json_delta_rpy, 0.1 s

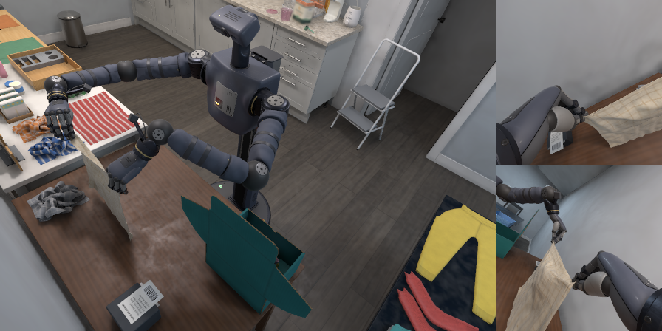R 681 -179 333, 23 63 -74, 25 70 67, 0, tips 15 43 125, 21 51 126, 5 47 126, -13 47 122, -28 49 110. L 670 124 334, 16 -20 -97, -99 -4 -15, 0, tips 15 -48 124, 25 -50 126, 3 -48 125, -13 -47 121, -27 -49 109. Base. Camera 868 768 1057, -55 -44 -71, -70 71 11

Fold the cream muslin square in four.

{"right": {"position": {"x": -5.0, "y": -0.2, "z": -6.6}}, "left": {"position": {"x": -5.1, "y": -0.3, "z": -6.5}}}
